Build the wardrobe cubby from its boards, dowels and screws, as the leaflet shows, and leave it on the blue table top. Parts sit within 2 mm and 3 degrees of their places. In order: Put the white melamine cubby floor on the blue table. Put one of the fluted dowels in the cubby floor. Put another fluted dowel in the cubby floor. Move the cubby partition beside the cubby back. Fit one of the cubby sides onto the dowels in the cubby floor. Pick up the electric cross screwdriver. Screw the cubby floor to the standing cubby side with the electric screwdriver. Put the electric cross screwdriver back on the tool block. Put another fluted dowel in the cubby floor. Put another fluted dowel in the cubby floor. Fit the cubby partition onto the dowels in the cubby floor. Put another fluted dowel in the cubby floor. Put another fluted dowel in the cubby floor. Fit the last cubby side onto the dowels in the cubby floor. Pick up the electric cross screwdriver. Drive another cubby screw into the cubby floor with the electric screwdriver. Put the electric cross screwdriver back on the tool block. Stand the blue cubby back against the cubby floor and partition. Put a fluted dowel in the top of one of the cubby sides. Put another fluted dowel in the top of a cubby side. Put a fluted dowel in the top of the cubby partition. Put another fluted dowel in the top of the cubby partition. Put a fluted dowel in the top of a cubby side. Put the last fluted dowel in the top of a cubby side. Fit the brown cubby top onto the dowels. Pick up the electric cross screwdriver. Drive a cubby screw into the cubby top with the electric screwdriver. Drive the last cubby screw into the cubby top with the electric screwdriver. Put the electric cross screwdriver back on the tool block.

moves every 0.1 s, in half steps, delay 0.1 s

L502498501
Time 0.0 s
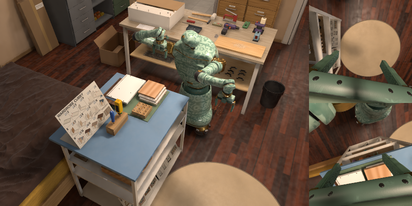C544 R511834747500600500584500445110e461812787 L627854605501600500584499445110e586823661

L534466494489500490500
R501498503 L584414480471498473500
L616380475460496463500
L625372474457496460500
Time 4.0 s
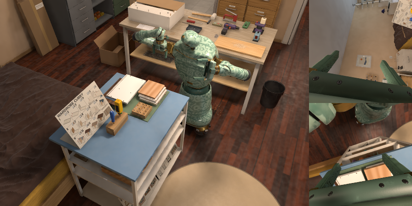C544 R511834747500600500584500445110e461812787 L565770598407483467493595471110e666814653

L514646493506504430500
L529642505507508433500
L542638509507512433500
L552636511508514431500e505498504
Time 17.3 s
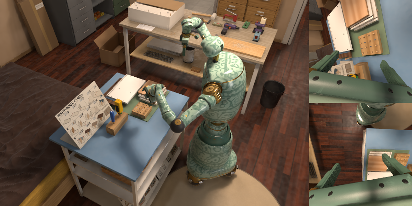C544 R558792700500600500479500402110e591764753 L484842619466579551544561434110e535817522

L441546598523466522500
L441546598522466524500
L441546598522466524500
L442544596520466523500
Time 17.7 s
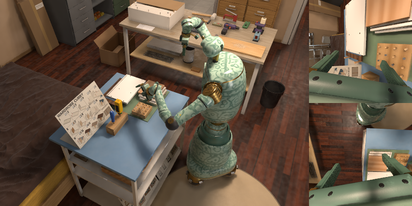C544 R558792700500600500479500402110e591764753 L469854644440562551547579460110e530836549

L445544589518468524500e525578673
L459554569515474520500e546576661
L478564543509482513500e550556629
L493542519e530524587
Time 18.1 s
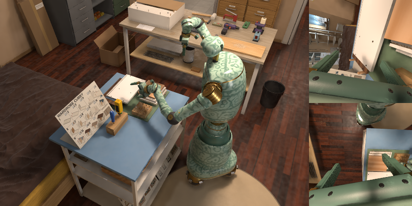C544 R558793700500600500479500402110e591764753 L458866662422547542542588479110e539852574

L503516504
L504504497
hold
L499502497
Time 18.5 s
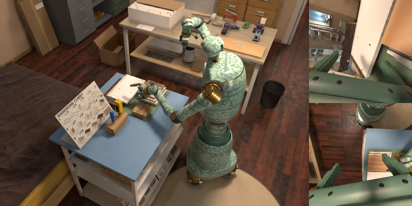C544 R558792700500600500479500402110e591764753 L458869664421545541540589481110e541854577

L491506500502498501500e496490547
L483512503e500490557
L482516505e493484557
L482514505e487476551
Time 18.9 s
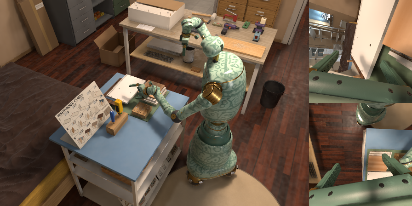C544 R558792700500600500479500402110e591764753 L455871665420544541540590482110e541854580

L482514505
L482514505
L481514507
L481512507
